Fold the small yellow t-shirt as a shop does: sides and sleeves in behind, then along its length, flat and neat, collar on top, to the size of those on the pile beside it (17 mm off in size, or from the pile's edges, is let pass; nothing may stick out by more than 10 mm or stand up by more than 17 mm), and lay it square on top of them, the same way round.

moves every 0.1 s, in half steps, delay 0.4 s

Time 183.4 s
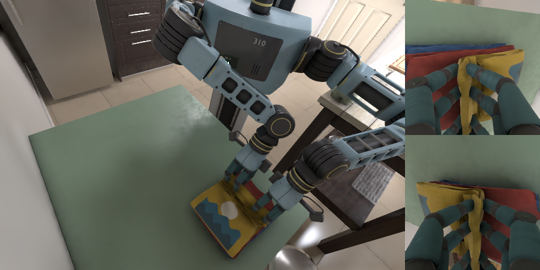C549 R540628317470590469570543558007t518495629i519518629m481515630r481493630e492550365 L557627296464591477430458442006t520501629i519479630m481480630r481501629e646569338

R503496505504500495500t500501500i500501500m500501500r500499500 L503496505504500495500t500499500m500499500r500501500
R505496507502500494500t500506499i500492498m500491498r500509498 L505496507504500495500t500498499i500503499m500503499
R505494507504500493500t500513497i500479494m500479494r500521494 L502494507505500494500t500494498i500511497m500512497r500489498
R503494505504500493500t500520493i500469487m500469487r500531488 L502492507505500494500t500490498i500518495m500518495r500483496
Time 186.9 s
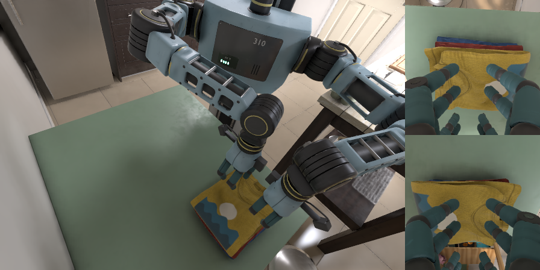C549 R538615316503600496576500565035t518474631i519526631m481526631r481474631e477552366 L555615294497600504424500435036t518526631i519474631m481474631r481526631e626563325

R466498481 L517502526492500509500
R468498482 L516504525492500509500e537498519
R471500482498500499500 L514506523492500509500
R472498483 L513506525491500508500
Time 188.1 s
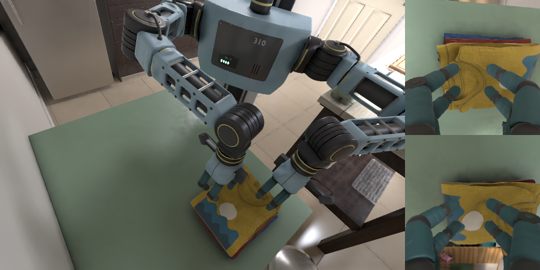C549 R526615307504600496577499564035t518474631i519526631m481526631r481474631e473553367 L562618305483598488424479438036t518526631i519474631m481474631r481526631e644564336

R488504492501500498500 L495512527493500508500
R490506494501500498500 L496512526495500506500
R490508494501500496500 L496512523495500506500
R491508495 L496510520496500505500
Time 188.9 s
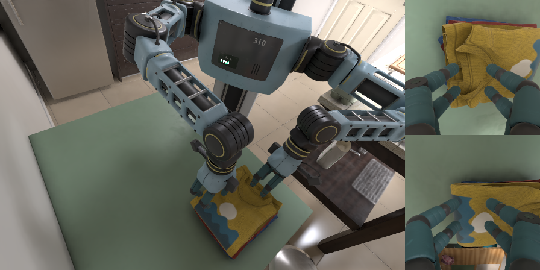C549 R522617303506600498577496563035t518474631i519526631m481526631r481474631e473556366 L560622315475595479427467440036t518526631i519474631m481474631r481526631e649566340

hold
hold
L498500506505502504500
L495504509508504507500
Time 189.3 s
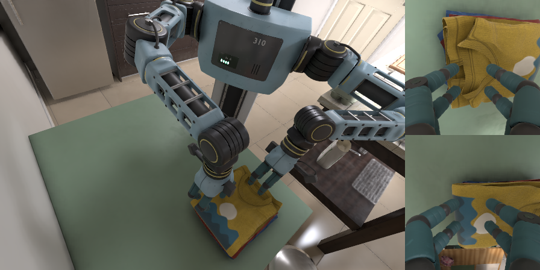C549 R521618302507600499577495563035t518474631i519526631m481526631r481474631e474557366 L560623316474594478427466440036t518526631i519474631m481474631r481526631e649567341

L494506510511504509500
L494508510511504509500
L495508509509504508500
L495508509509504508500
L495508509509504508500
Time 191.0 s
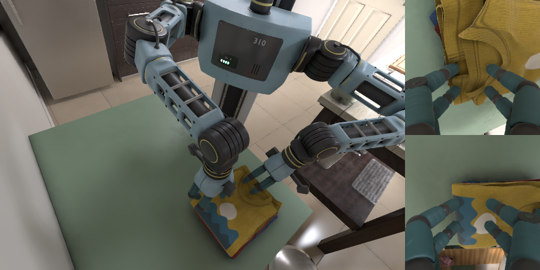C549 R521618302507600499577495563035t518474631i519526631m481526631r481474631e474557366 L557629319460592495428465440036t518526631i519474631m481474631r481526631e651568343

L488502492
L488502492
L485502492
L484502491
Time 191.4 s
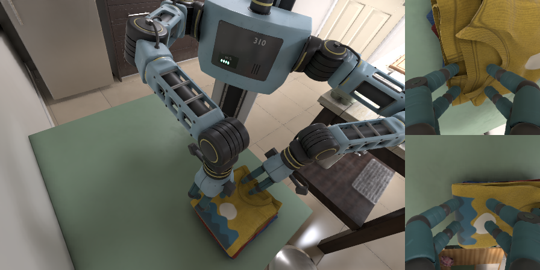C549 R521618302507600499577495563035t518474631i519526631m481526631r481474631e474557366 L556629318460592496428466440036t518526631i519474631m481474631r481526631e650569342

L484502491
hold
L493502496
hold
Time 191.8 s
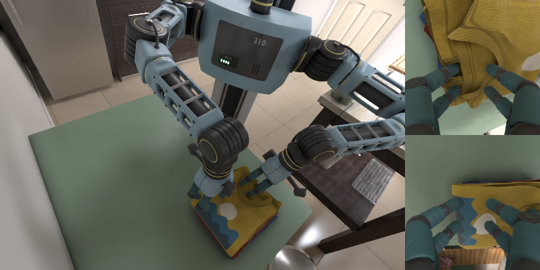C549 R521618302507600499577495563035t518474631i519526631m481526631r481474631e474557366 L554629317460592496428466440036t518526631i519474631m481474631r481526631e648569340

L497502500
Li500499501
hold
Lt500495500i500504500m500505500r500495500
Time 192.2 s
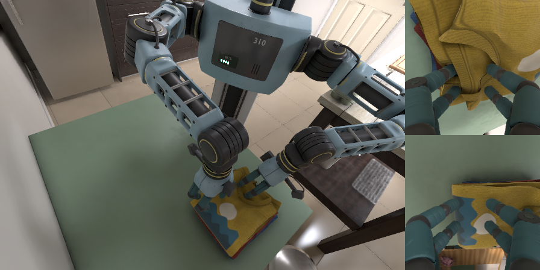C549 R521618302507600499577495563035t518474631i519526631m481526631r481474631e474557366 L553629316460592496428466440036t518526631i519474631m481474631r481526631e647569339

L497498500
L497496500i500504500m500505500
L499494502t500496500i500504500m500505500r500495500
Lt500496500i500504500m500505500r500495500
Lt500496500i500504500m500505500
L500496503t500496500i500504500m500505500r500495500
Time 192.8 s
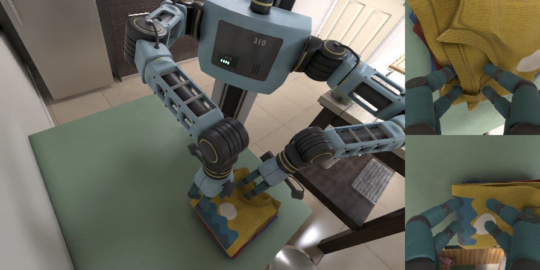C549 R521618302507600499577495563035t518474631i519526631m481526631r481474631e474557366 L552629315460592496428466440028t518521631i519477631m481479631r481521631e647569339

Lt500496500i500504500m500505500r500495500
Lt500496500i500504500m500505500
L499498502t500496500i500504500m500505500r500495500
Lt500496500i500504500m500505500r500495500
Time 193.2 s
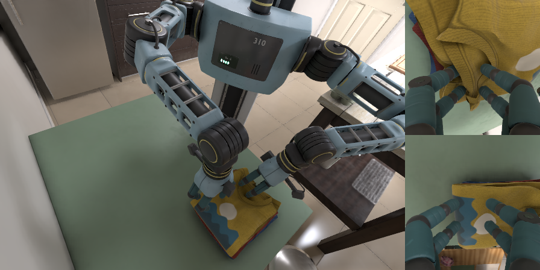C549 R521618302507600499577495563035t518474631i519526631m481526631r481474631e474557366 L553629316460592496428465440018t518516631i519482631m481484631r481516631e648569339

Lt500496500i500504500m500505500r500495500
Lt500496500i500499500m500505500r500495500
Lt500496500m500506500r500495500
Lt500496500m500506499r500494499
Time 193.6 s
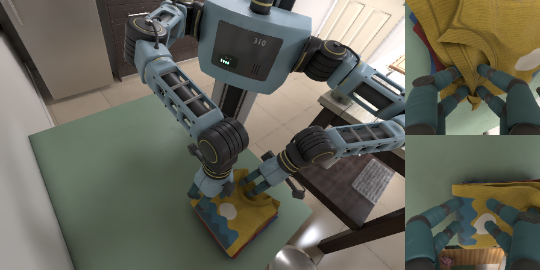C549 R521618302507600499577495563035t518474631i519526631m481526631r481474631e474557366 L553629316460592496428465440010t518512631i519485631m481489631r481512631e648569339

Lt500495500m500507499r500493499
Lt500495500m500508499r500492499
Lt500495500m500503498r500497498
Lt500499500i500501500m500506498r500494498
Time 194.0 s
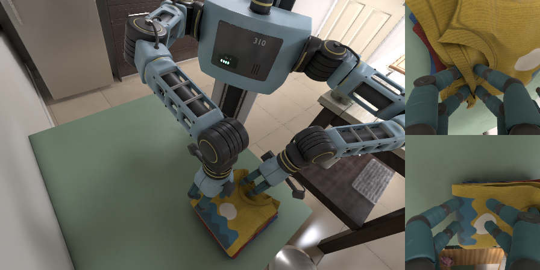C549 R521618302507600499577495563035t518474631i519526631m481526631r481474631e474557366 L553629315460592496428465440006t518507631i519485631m481492632r481510632e648569339

Lt500491495i500517494m500521489r500478489
Lt500483489i500530485m500534479r500466479
Lt500477484i500536477m500541469r500459469
Lr500459469
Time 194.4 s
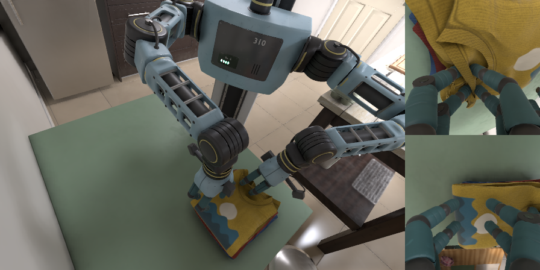C549 R521618302507600499577495563035t518474631i519526631m481526631r481474631e474557366 L553629316460592496428465440001t518503631i519485631m481492633r481510633e648569339

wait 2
L500494503
L500490503
L500488506
L500488506498500499500
L500490506
L502490504497500497500
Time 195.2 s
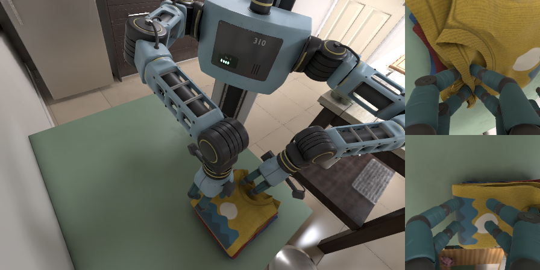C549 R521618302507600499577495563035t518474631i519526631m481526631r481474631e474557366 L553628315460591495428465440000t518502630i519488630m481493632r481509633e648569339

L503490505
L503490505497498497500
L503490505
L503492505497498497500
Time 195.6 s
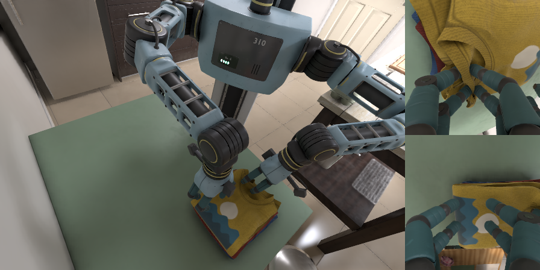C549 R521618302507600499577495563035t518474631i519526631m481526631r481474631e474557366 L553627316460592495428465440000t518502630i519488630m481493632r481509633e648568340

L503492508
L503494508497500497500
L506494508497500497500
L506494508497498497500
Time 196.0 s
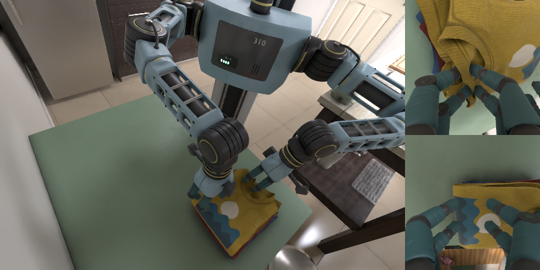C549 R521618302507600499577495563035t518474631i519526631m481526631r481474631e474557366 L554625316462592493428466440000t518502630i519488630m481493632r481509633e648568340

L508494509497498497500
L506494511495498496500
hold
hold
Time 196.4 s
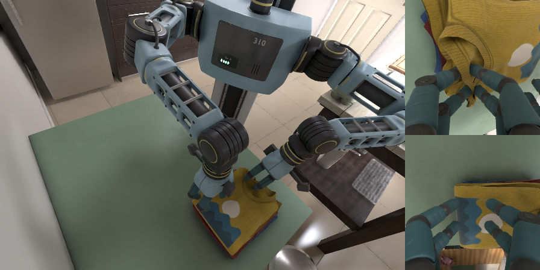C549 R521618302507600499577495563035t518474631i519526631m481526631r481474631e474557366 L555624317463593491428465440000t518502630i519488630m481493632r481509633e649567341

hold
hold
hold
hold
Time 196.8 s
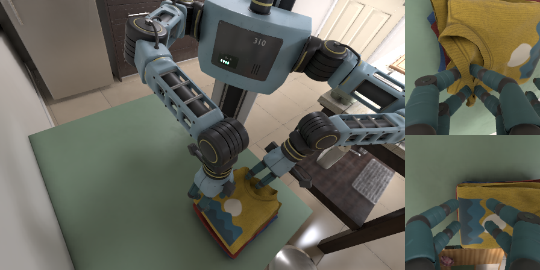C549 R521618302507600499577495563035t518474631i519526631m481526631r481474631e474557366 L556623318465593489428466440000t518502630i519488630m481493632r481509633e650567341

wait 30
R500498503500494500500t500495500i500504500m500504500r500496500 L502498504
R502498501500486500500t500483500i500516500m500516500r500484500 L503500505
R503498500500480500500t500475500i500525500m500525500r500475500 L505500507
R504500498499478502500m500521500r500479500 L503500508
R504500498499474502500i500513499 L503500508500498497500
R506500500500472503500 L503500508
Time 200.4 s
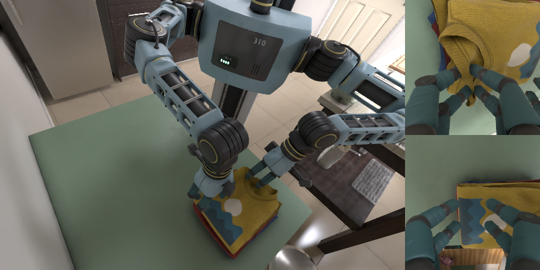C549 R521618302507600500575495566045t518469632i519530631m481530631r481470631e474557366 L556623319465593489428466440000t518502630i519488630m481493632r481509633e650567341

R504498498500468503500 L503500508
R506500500499466502500 L505498507498500499500
R507500498499462502500 L505498507
R507500498499460502500 L502498507
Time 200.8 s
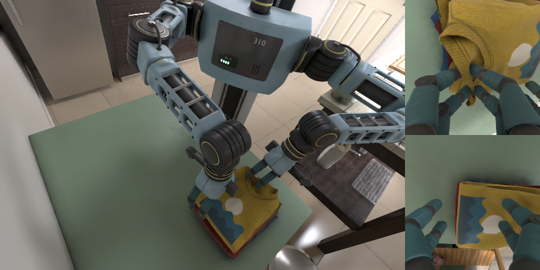C549 R522618302507600500566495575085t518449631i519550631m481550631r481450631e476558365 L557624319465593489428466440000t518502630i519488630m481493632r481509633e650567342

R508500497499456502500 L500500506
R510500498499454502500 L500500506
R508502497499454502500
R510502498499452502500 L500500506
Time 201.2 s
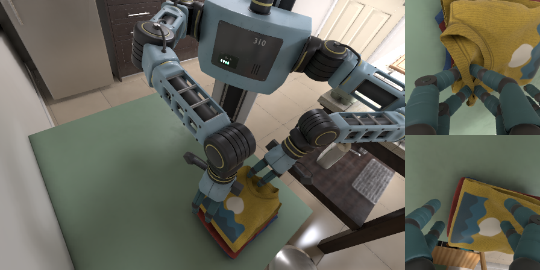C549 R523619301505600502547496588086t518449631i519551631m481551631r481449631e479558365 L558624320466593488428466440000t518502630i519488630m481493632r481509633e651567342

R510502498499452502500 L502500504
R508502499499452502500
R508502499499452502500
R508502499497452500500 L499498504498500499500
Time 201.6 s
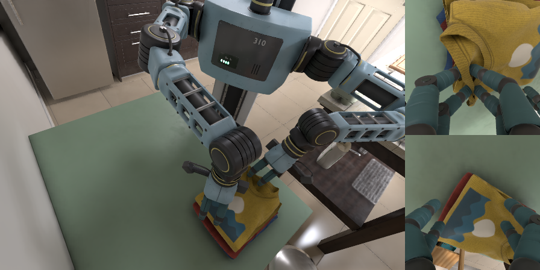C549 R525619300504600503524497597086t518449631i519551631m481551631r481449631e483559364 L558624321466593488428466440000t518502630i519488630m481493632r481509633e651567343

R510502498497454500500
R507502498497456500500
R508502499496456502500
R508504499496458502500 L500500503
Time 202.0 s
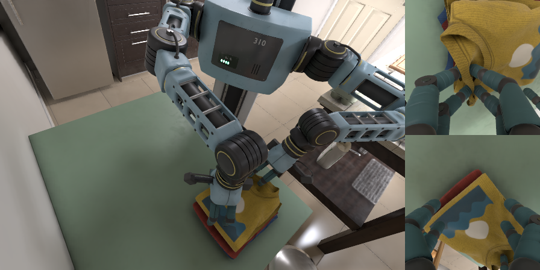C549 R527620299502600503495497600086t518449631i519551631m481551631r481449631e487560364 L558624321466593489428466440000t518502630i519488630m481493632r481509633e651567343

R506504500497462500500
R506502500499464502500
R504502501499468502500
R504502501499470502500
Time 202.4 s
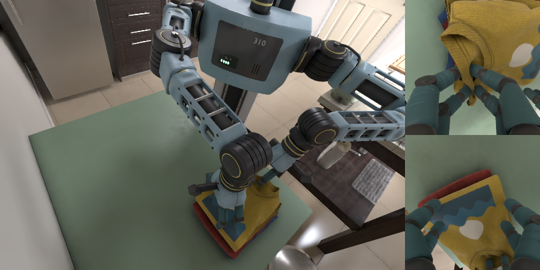C549 R529620298501600502466499594086t518449631i519551631m481551631r481449631e489560364 L558624321466593488427466440000t518502630i519488630m481493632r481509633e651567343

R503504503497476500500
R503504503498478499500
R502504501498482499500
R502504501498484499500
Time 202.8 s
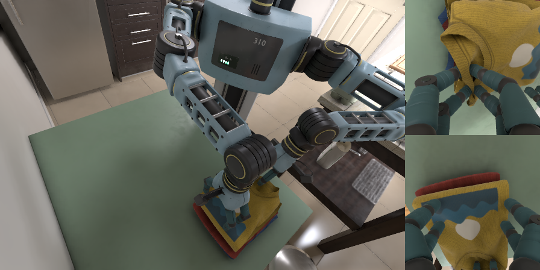C549 R529621298500600501449499586086t518449631i519551631m481551631r481449631e491561364 L558624321466593488427466440000t518502630i519488630m481493632r481509633e651567343

hold
hold
hold
hold
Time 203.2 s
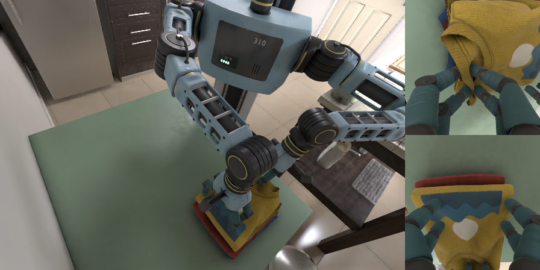C549 R530622297500600500438500578086t518449631i519551631m481551631r481449631e491562364 L558624321466593488427466440000t518502630i519488630m481493632r481509633e651567343

hold
R499502504
R497506503499500502500
R497510503
R497512503
R499512504
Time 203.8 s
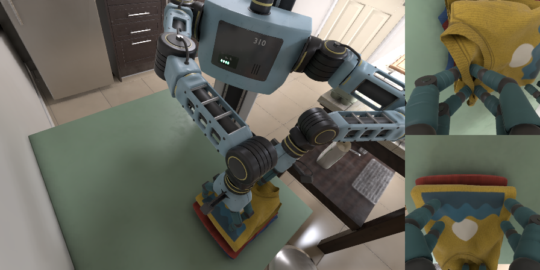C549 R530622297500600500436500577086t518449631i519551631m481551631r481449631e491562364 L558624321466593488427466440000t518502630i519488630m481493632r481509633e651567343

R499512504
R499512504
R499514504
R499514504
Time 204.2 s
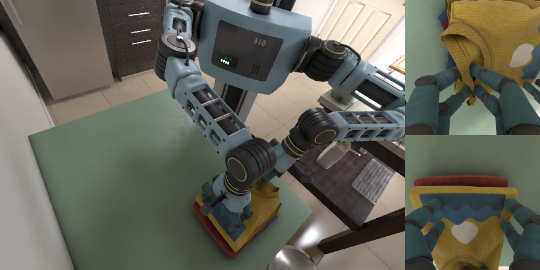C549 R530624297500600500436500577086t518449631i519551631m481551631r481449631e491563364 L558624321466593488427466440000t518502630i519488630m481493632r481509633e651567343

R499514504
R497514503
R499512502
R499512502
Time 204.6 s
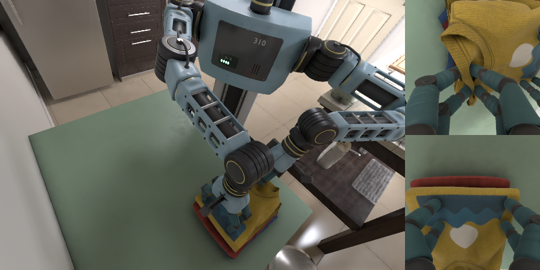C549 R530627297500600500436500577086t518449631i519551631m481551631r481449631e491564364 L558624321466593488427466440000t518502630i519488630m481493632r481509633e651567343

R500510503
R499510504
R499510504
R497498503
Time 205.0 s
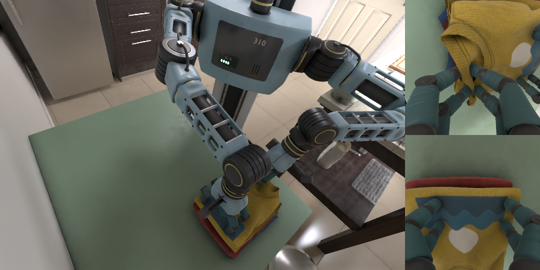C549 R530629297500600500436500577086t518449631i519551631m481551631r481449631e492565364 L558624321466593488427466440000t518502630i519488630m481493632r481509633e651567343

Rt501500499
hold
hold
Rr500499500
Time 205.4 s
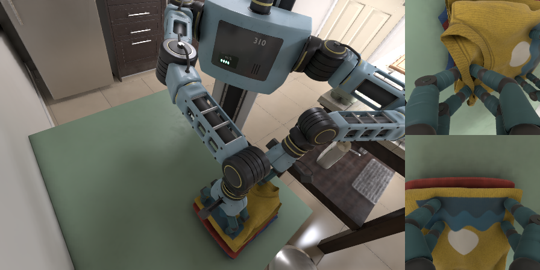C549 R530630297500600499436500577086t518449631i519551631m481551631r481449631e492566364 L558624321466593488427466440000t518502630i519488630m481493632r481509633e651567343

Ri500500501
hold
Rt500500501
Rm500501500 L499500502
R499500502t499500501 L497500500
R497500500
R496500499i500500499 L496500499
R496500499 L496500499
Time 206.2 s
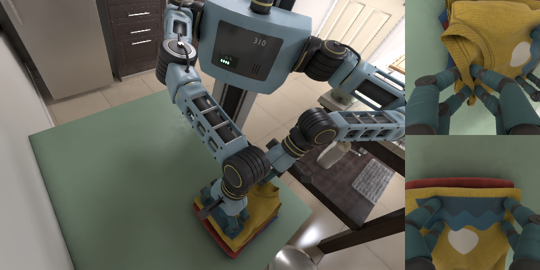C549 R530630297500600500436500577086t519449631i519551632m481551631r481449631e492565364 L558624321466593488427466440000t518502630i519488630m481493632r481509633e651567343

R496500499 L495502496
R494500498 L495502496
R494500498 L495502496
R495500496t500499499 L496502499
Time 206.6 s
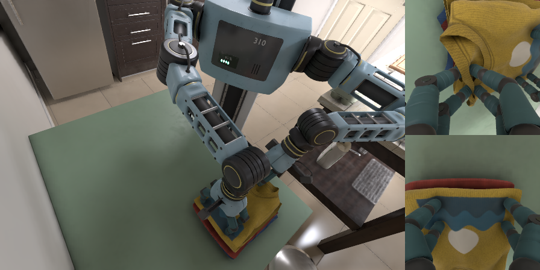C549 R530630297500600500436500577086t518449632i519551631m481551631r481449631e493566364 L558624321466593488427466440000t518502630i519488630m481493632r481509633e651567342

R495500496 L496502499
Rt501499499 L496502499
R496500499m500499501 L496500499
L496500499
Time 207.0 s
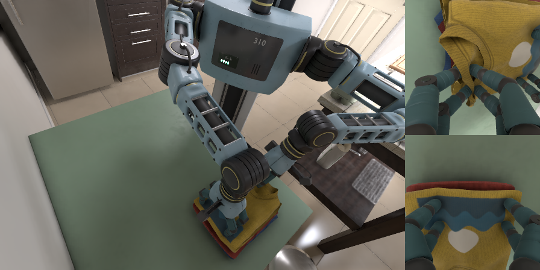C549 R529630296500600500436500577086t518449631i519551631m481552631r481449631e494566364 L557625320466593488427466440000t518502630i519488630m481493632r481509633e650568342

R497500500 L496500499
Rm500499500
hold
R497500503
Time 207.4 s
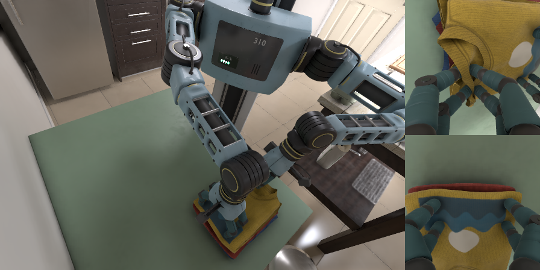C549 R529630295500600500436500577087t519448630i519551631m481552632r481449631e495566364 L557625319466593488427466440000t518502630i519488630m481493632r481509633e649568341

Rt500500501
hold
Rt499501501
Rm500499499r500500499
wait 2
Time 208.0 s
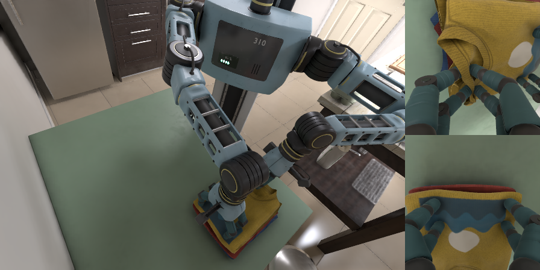C549 R529630295500600500436500577086t518449632i519551631m481551630r481449630e496566364 L556625319466593488427466440000t518502630i519488630m481493632r481509633e649568341

hold
hold
Rr500500501
Rm500499501
Rt501500499
hold
hold
hold
Rr500501500
hold
hold
Rm500500501
Rm500500501
Rm500499500
Rm500500499
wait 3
Rm500499500
hold
hold
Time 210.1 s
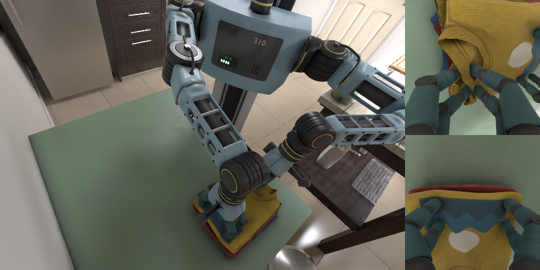C549 R529630295500600500436500577086t519449631i519551631m481551631r481449632e496566364 L556625319466593488427466440000t518502630i519488630m481493632r481509633e649568341

hold
hold
hold
Rr500500501
hold
Rm500499501
hold
Rr500500499
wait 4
R499490504
R499482504
R497476503
R499476504m500500499
R498476506500502500500
R498478506
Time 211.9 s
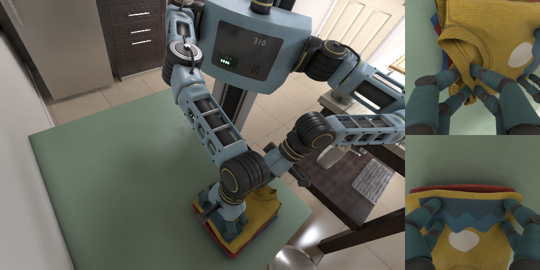C549 R529628295500600500436500577086t519449631i519551631m481551632r481449631e495566364 L556625319466593488427466440000t518502630i519488630m481493632r481509633e649568341

R498484506m500501500
hold
hold
hold
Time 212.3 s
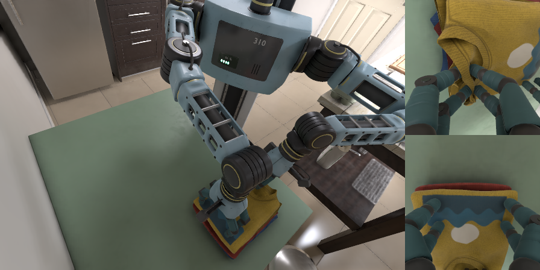C549 R528624295500600500437500578086t519449631i519551631m481550631r481449631e494564364 L556625319466593488427466440000t518502630i519488630m481493632r481509633e649568341

R496492505500508497500t500507500i500493500m500493500r500507500
R493484505498516496500t500513500i500487500m500488500r500513500
R492480503497524492500t500513500i500487500m500488500r500513500
R489482504495530490500t500513500i500487500m500488500r500512500
R490488502496532489500t500512500i500488500m500488500r500512500
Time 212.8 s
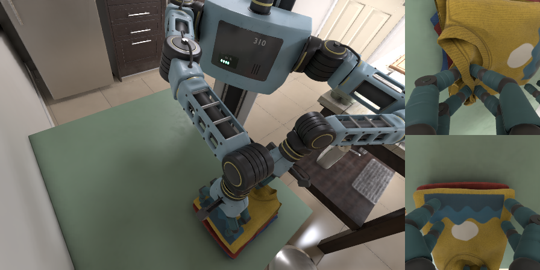C549 R528624295500600500438500578083t519451631i519550631m481550631r481450631e494563364 L556625319466593488427466440000t518502630i519488630m481493632r481509633e649568341

R492494501496532489500t500511500i500488500m500488500r500512500
R493498499496534489500t500505500i500495500m500494500r500505500
R491500498496534489500t500503500i500495500m500495500r500505500
R493500499498536487500t500502500i500496500m500496500r500504500
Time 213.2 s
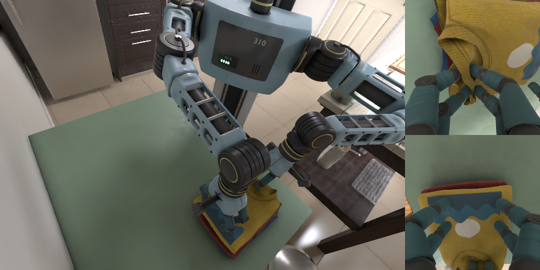C549 R527621295505600497451505587051t519467631i519535631m481536631r481465631e487561364 L556625319466593488427466440000t518502630i519488630m481493632r481509633e649568341

R491500498499538486500t500509498i500485497m500485497r500515497
R493498496499540486500t500503500i500494499m500494499r500506499
R493500496500540484500t500498500i500502500m500501500r500499500
R494500495500540484500t500496501
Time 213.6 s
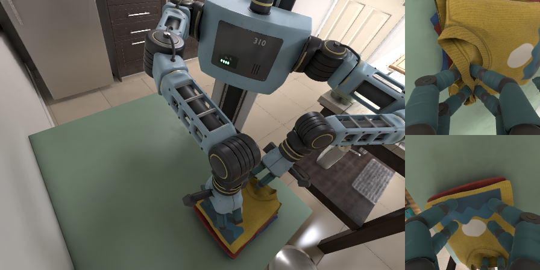C549 R526621294510599494470509595038t519473631i519527631m481528631r481472631e482561364 L556625319466593488427466440000t518502630i519488630m481493632r481509633e649568341

R494500495502542483500i500505501
R494500495503542484500
R494500495505542483500
R494500495505542483500
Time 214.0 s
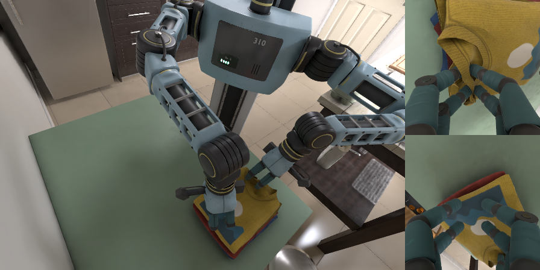C549 R525621293516598491492510599031t519476630i519522630m481523630r481477630e478562365 L556625319466593488427466440000t518502630i519488630m481493632r481509633e649568341

R494500495505544483500
R494500495506544481500
R494500495506542481500
R495502493507540480500
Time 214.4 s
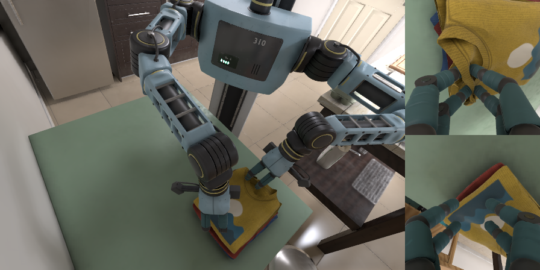C549 R525621291523597488517508598035t519474631i519526631m481526631r481475631e475563365 L556625319466593488427466440000t518502630i519488630m481493632r481509633e649568341

R495502493509540481500
R495502493509540481500
R495502496509538481500
R497502495509536481500
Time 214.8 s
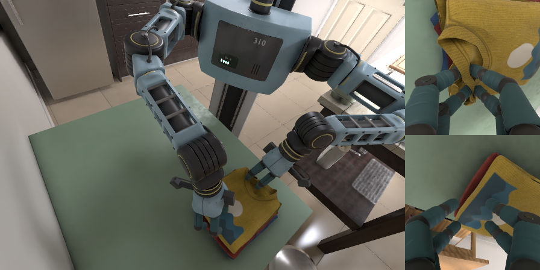C549 R524622289531594484545500589035t519474631i519526631m481526631r481475631e472565366 L556625319466593488427466440000t518502630i519488630m481493632r481509633e649568341

R495502496510534482500
R497502495509532484500
R497502497509532484500
R498502499509530484500
